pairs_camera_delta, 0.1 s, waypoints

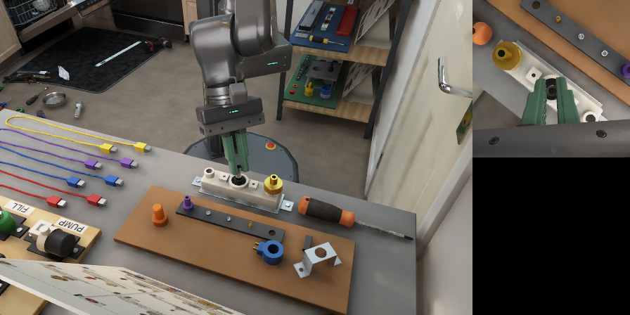R 5 16 653, 16 94 30, -93 24 -27, 10. Camera 527, 0 -74 -67

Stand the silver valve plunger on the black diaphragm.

position x=+1 y=+2 z=+2 grip=-3
